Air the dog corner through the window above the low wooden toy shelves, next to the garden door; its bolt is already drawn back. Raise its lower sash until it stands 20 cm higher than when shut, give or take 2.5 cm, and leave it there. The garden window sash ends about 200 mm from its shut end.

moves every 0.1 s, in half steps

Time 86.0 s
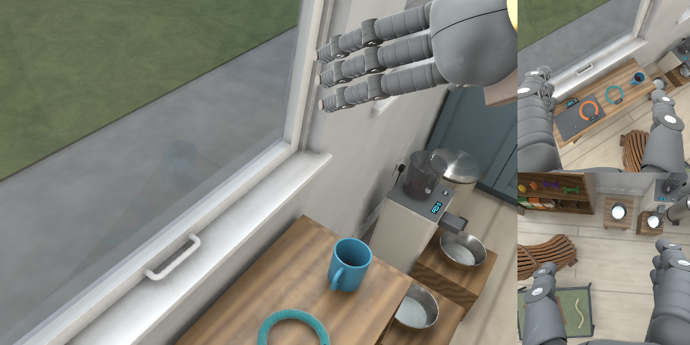C541 R748597381463590523548497588126t500425645i523574647m500574647r477574647e812581303 L538555348470573561594512531126t500576645i523426647m500426647r477426647e540546235

hold
R500504500e500504500 L500504500
R500516500e500516500 L500516500e500516500
R500532500e501536502 L500532500e500532500
R500544500e501570516 L500544500e496548501
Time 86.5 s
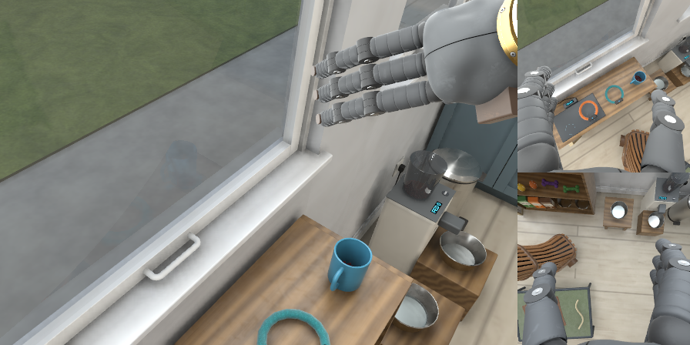C541 R748602381463590523548497588126t500425645i523574647m500574647r477574647e812585304 L538560348470573561594512531126t500576645i523426647m500426647r477426647e539550235

R502552499e499588527 L500552500e486560505
R502552499e499568516 L500550500e491554504
R500546500e499546503 L500544500e500544500
R499544496e500542500 L501542497e500542500
R501542494e500542500 L501542497e500542500
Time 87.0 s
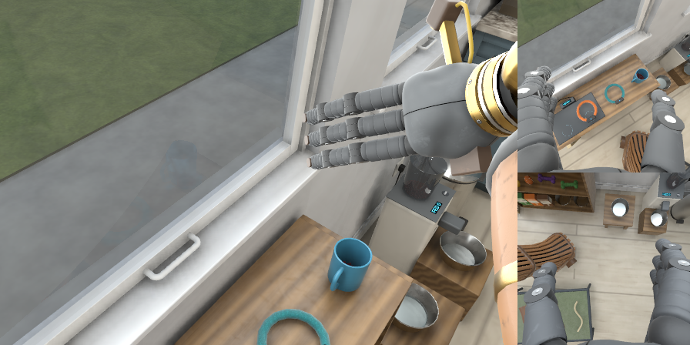C541 R747615381463590523548497588126t500425645i523574647m500574647r477574647e812603307 L538574348470573562594512531126t500576645i523426647m500426647r477426647e538564235

R502542496e501540497 L499542498e502542499
R502536499e501516484 L500536500e509532496
R500524500e499488474 L500522500e514516495
Re499484484
hold
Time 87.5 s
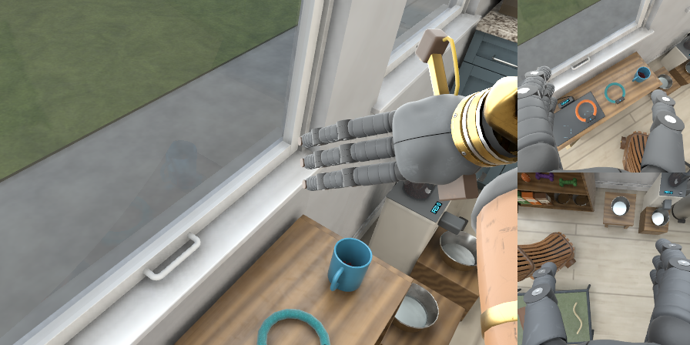C541 R748622381463590523548497588126t500425645i523574647m500574647r477574647e812606303 L538580348470573561594512531126t500576645i523426647m500426647r477426647e540571234

hold
R499500503
hold
L499504503498500501500t500493500i500507500m500507500r500507500
L493512507496502505500t500488500i500512500m500512500r500512500
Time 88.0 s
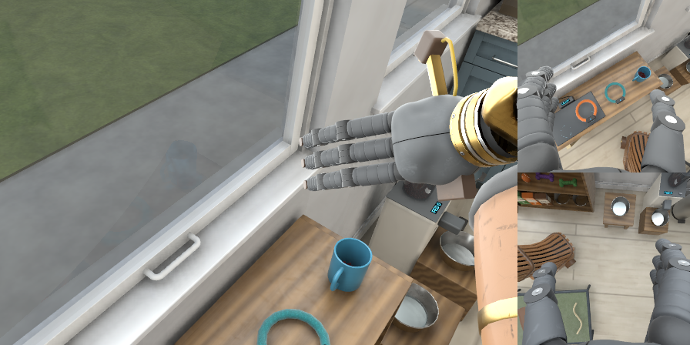C541 R748622381463590523548497588126t500425645i523574647m500574647r477574647e812605303 L538580348470573561594513531123t500572645i523431647m500431647r477431647e540570235

L487524513493502507500t500489500i500511500m500511500r500511500
L481538522490504510500t500491500i500511500m500511500r500511500
L476548529489504512500t500493500i500511500m500511500r500511500
L473554531487504513500t500494500i500511500m500511500r500511500
L471556529486506515500t500494500i500511500m500511500r500511500
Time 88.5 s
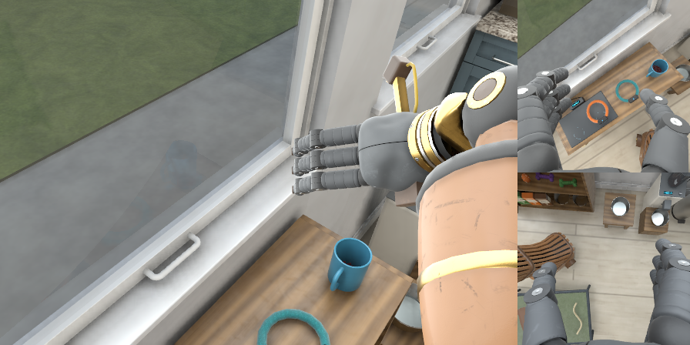C541 R748622382463590523548497588126t500425645i523574647m500574647r477574647e812605303 L532593355464576554593526525093t500559646i523448647m500448647r477448647e535573242

L471556529484506516500t500493500i500511500m500511500r500511500
L471558529485506517500t500492499i500511500m500511500r500511500
L471558529487506516500t500491499i500511500m500511500r500511500
L471558529489506515500t500490500i500512500m500512500r500512500
L469558529489506515500t500490500i500512500m500512500r500512500
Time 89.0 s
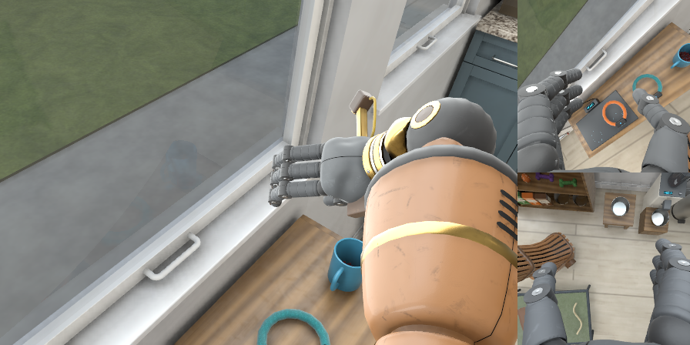C541 R748622382463590523548497588126t500425645i523574647m500574647r477574647e812605303 L523609363456577547589542514065t500548645i523465647m500465647r477465647e530576252

L469560526489506515500t500490500i500512500m500512500r500512500
L469558526487508516500t500490500i500513500m500513500r500513500
L471558525487508516500t500489500i500512500m500512500r500512500
L471560525489506515500t500488500i500506500m500506500r500506500
L470560523490508514500t500488500i500504500m500504500r500504500
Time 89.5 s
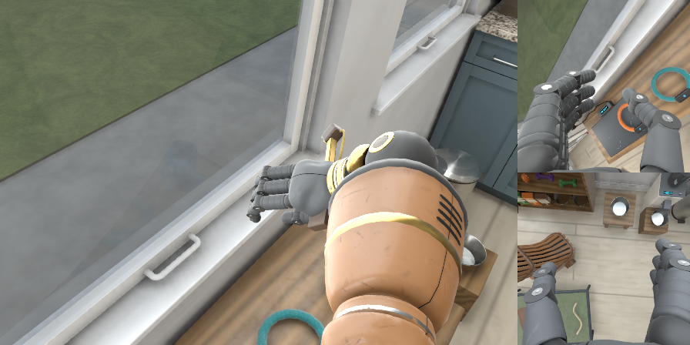C541 R748622381463590523548497588126t500425645i523574647m500574647r477574647e812605303 L515625370448575541583556503034t500533645i523481647m500481647r477481647e527578262

L469560521489508515500t500487500
L469562521490508517500t500493499i500502499m500502499r500502499
L470560520491510516500t500492497i500505498m500505498r500505498
L470560520490510514500t500494500i500501500m500501500r500501500
L467560520491510516500t500494498i500503499m500503499r500503499
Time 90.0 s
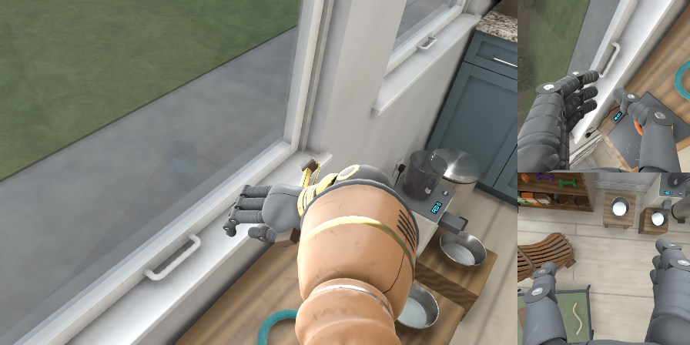C541 R748622381463590523548497588126t500425645i523574647m500574647r477574647e812605303 L506642376441571538573567490019t500521644i523484646m500484646r477484646e525581271

L469562519491510516500t500489497i500505499m500505499r500505499
L468562517491510516500t500499501i500498501m500498501r500498501
L465560516491512516500
L464560515493512515500i500496501m500496501r500496501
L463560513493512515500
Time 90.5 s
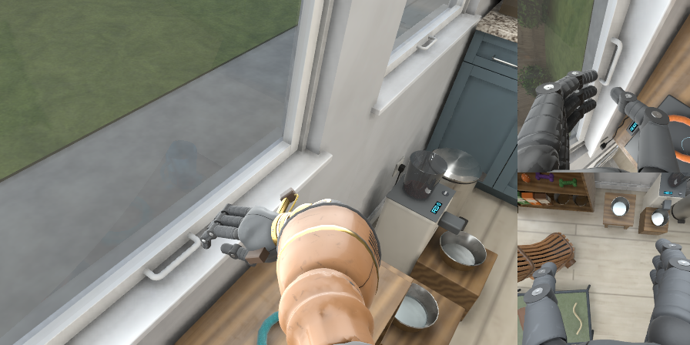C541 R748622381463590523548497588126t500425645i523574647m500574647r477574647e812605303 L496659381435565539561576477018t500518645i523483647m500483647r477483647e524583281

L465560512492512513500
L467556513492512513500
L471550510493512512500
L477542506494510509500
L483532504495508506500
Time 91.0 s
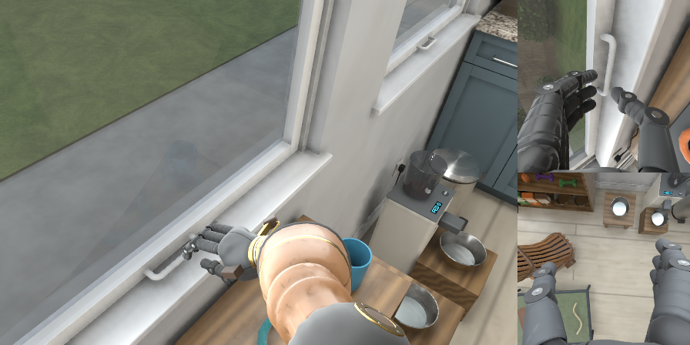C541 R748622382463590523548497588126t500425645i523574647m500574647r477574647e812605303 L488673384432561542550579465018t500519645i523483647m500483647r477483647e525586290

L489520502496506505500
hold
hold
hold
hold
hold
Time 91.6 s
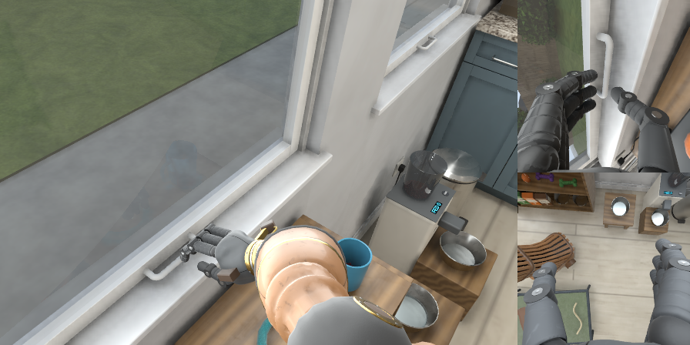C541 R748622381463590523548497588126t500425645i523574647m500574647r477574647e812605303 L487675384432560542548580463018t500519645i523483647m500483647r477483647e525586292

L487512506
L476526514
L467536520
L463538523
L466532521
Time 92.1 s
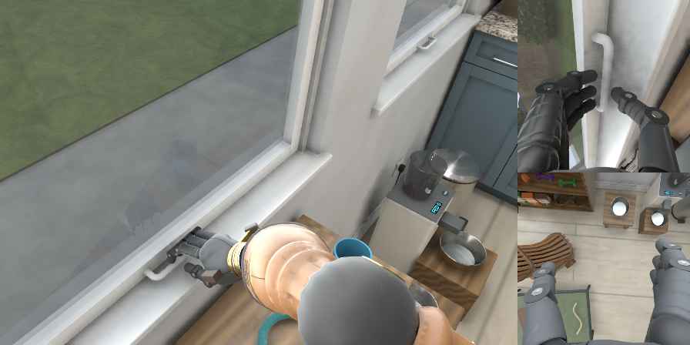C541 R748622382463590523548497588126t500425645i523574647m500574647r477574647e812605303 L479683389432560542548580463018t500519645i523483647m500483647r477483647e528587303

L474524515
L482516510
L489510505
L494506502
Lt500503501
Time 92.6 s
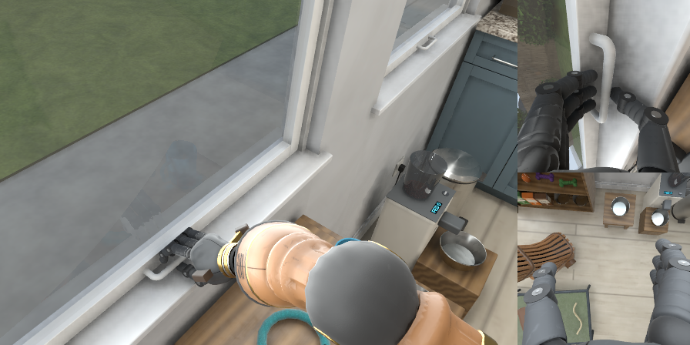C541 R748622381463590523548497588126t500425645i523574647m500574647r477574647e812605303 L476686391432560542548580463016t500517644i523483647m500483647r477483647e530589309

hold
Lt500504501
Lt500502501i500505500m500505500r500505500
hold
Li500505500m500505500r500505500
Lt500502501i500506500m500506500r500506500
Li500505500m500505500r500505500
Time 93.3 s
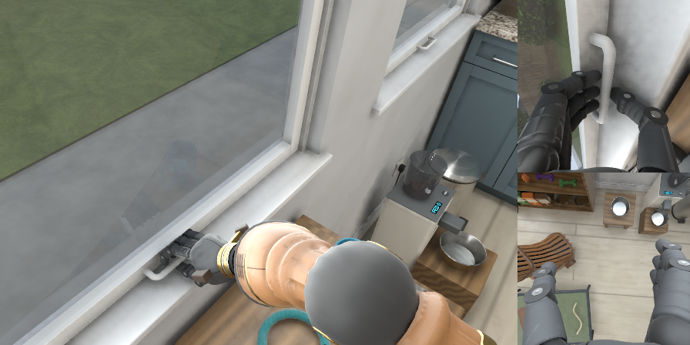C541 R748622381463590523548497588126t500425645i523574647m500574647r477574647e812605303 L476686391432560542548580463010t500516644i523488647m500488647r477488647e530589309

Li500506500m500506500r500506500
Li500506500m500506500r500501500
Lt500492498i500504498m500505498r500505498
Lt500482492i500508495m500508495r500510495
Lt500476487i500511493m500512493r500514493
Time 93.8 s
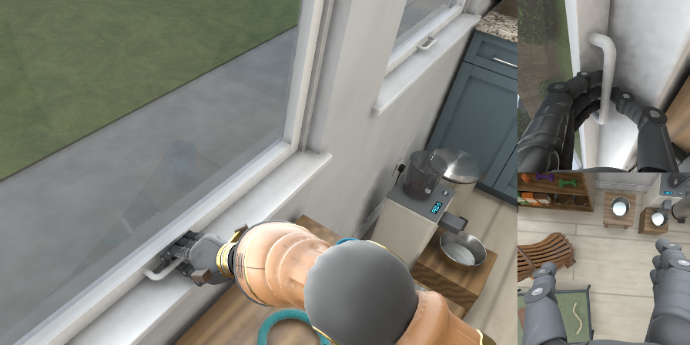C541 R748622381463590523548497588126t500425645i523574647m500574647r477574647e812605303 L476687391432560542548580463003t500514644i523493646m500493647r477492647e530589309

Lt500479488i500511494
L502490499t500480489i500511495m500513494r500514493
L502480499t500480490r500514494
L503464498
L503446498t500479489m500511495
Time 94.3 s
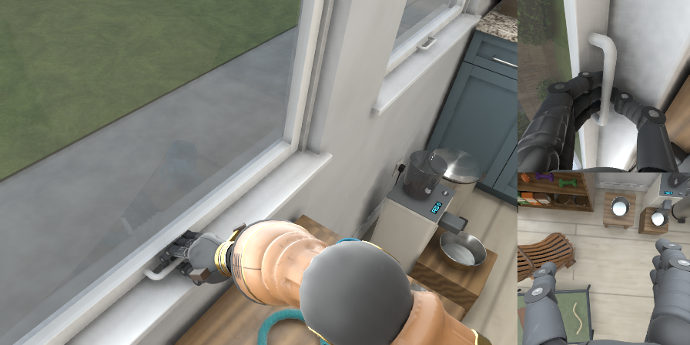C541 R747622382463590523548497588126t500425645i523574647m500574647r477574647e812605303 L475686391433561542549579463000t500513644i523496645m500496645r477495646e530588308

L505424497
L507410495
L508396494
L507396493
L507398493
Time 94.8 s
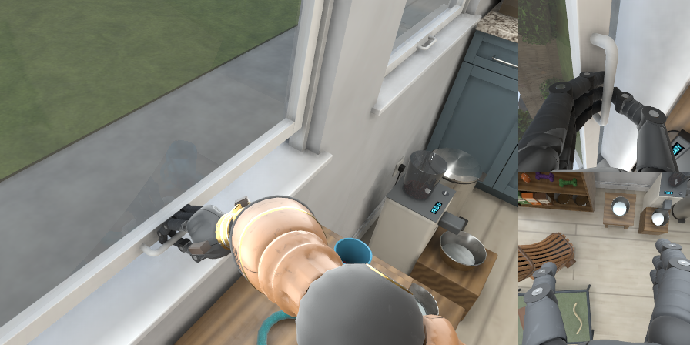C541 R747622382463590523548497588126t500425645i523574647m500574647r477574647e812605303 L475666391433561542548579463000t500513644i523497645m500497645r477496646e528582296

L508400494
L508400494
L508400494
L510410493
L507422493
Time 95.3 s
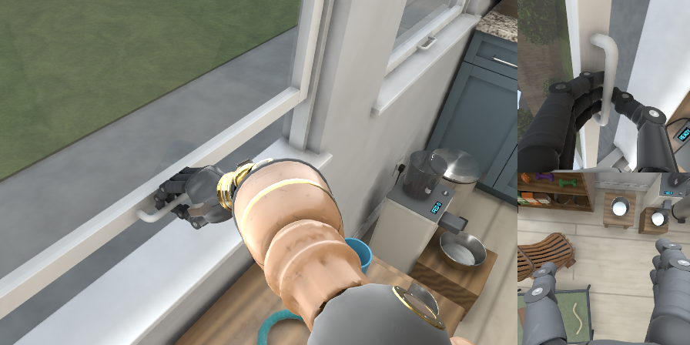C541 R747622382463590523548497588126t500425645i523574647m500574647r477574647e812605303 L475644391432561542548579463000t500513644i523497645m500497645r477496646e529576288

L507440493
L510454493
L510472493
hold
L507488493
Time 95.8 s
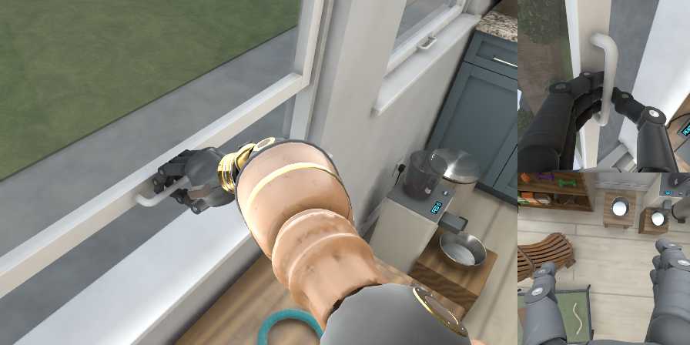C541 R747622382463590523548497588126t500425645i523574647m500574647r477574647e812605303 L475636391432560542548580463000t500513644i523497645m500497645r477496646e530573286

hold
L505496494t500483492i500507497m500507496r500508496
L505498494t500494498i500502499m500503499r500503499
Lt500501500i500499500m500499500r500499500
L507500495t500502500i500498500m500498500r500498500
L508500494t500503500i500497500m500497500r500497500
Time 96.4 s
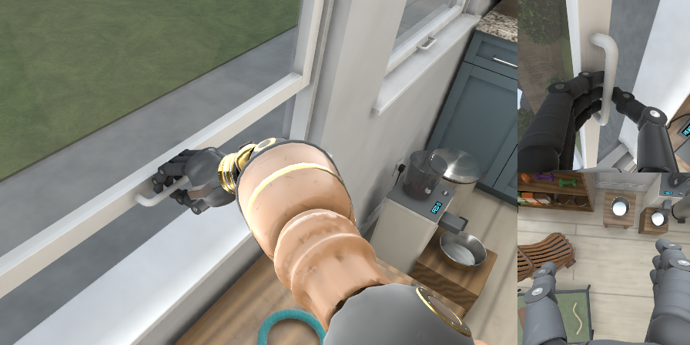C541 R747622382463590523548497588126t500425645i523574647m500574647r477574647e812605303 L475636391432560542548580464003t500516644i523495645m500495646r477494646e530573286

L512498492t500503500i500496500m500496500r500496500
L515496490t500513500i500488500m500485500r500489499
L524488486t500524499i500472499m500477499r500472498
L534480479t500522500i500472499m500474499r500477500
L545468470t500511500i500481500m500483500r500482500
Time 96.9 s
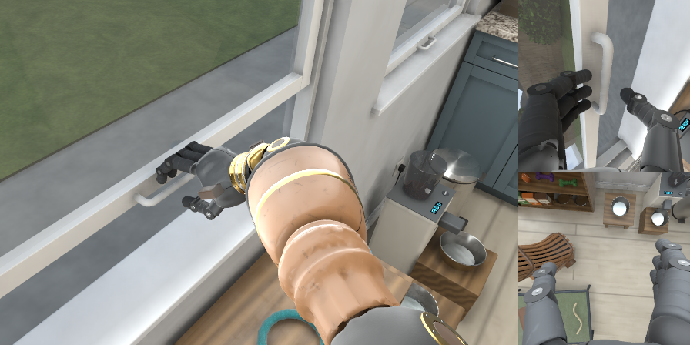C541 R748622382463590523548497588126t500425645i523574647m500574647r477574647e812605303 L480633388432560542548580464045t500535645i523471646m500472646r477471646e529574281

L554460463t500502500i500493501m500492501r500493501
L561458458i500499501
L563460457
L557466463
L547474470
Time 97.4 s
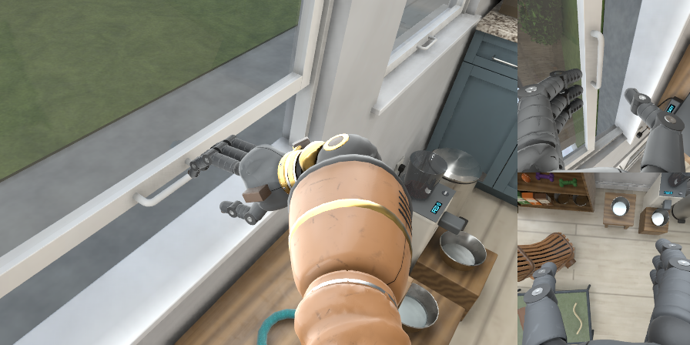C541 R748622381463590523548497588126t500425645i523574647m500574647r477574647e812605303 L496622377432560543548580464056t500538645i523464646m500464647r477464647e526578268

L533482477
L520488484
L512496492
L503498498
hold
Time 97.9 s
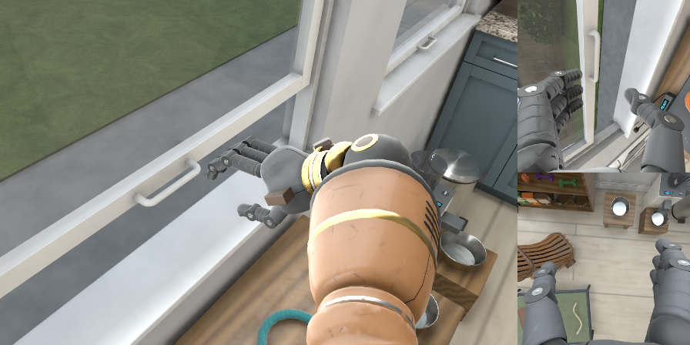C541 R748622381463590523548497588126t500425645i523574647m500574647r477574647e812605303 L501619374432560542548580464055t500537645i523464646m500464647r477464647e526579265

hold
hold
hold
hold
hold
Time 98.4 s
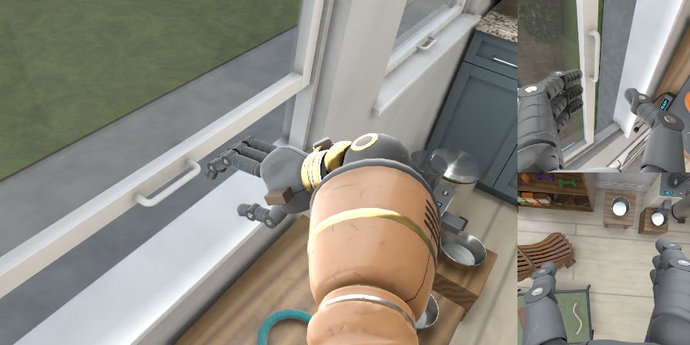C541 R748622381463590523548497588126t500425645i523574647m500574647r477574647e812605303 L501619374432560542548580464055t500537645i523464646m500464647r477464647e526579265

hold
hold
hold
hold
hold
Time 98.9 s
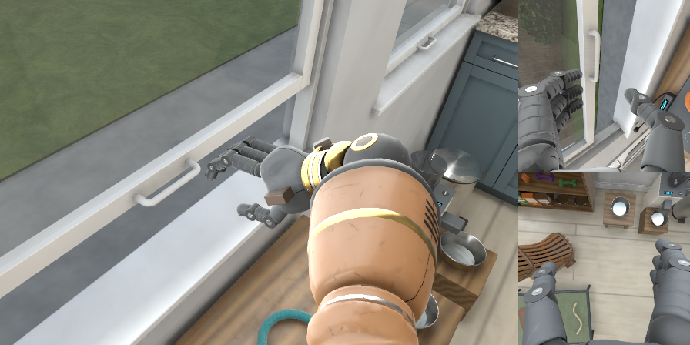C541 R748622381463590523548497588126t500425645i523574647m500574647r477574647e812605303 L501619374432560542548580464055t500537645i523464646m500464647r477464647e526579265

done
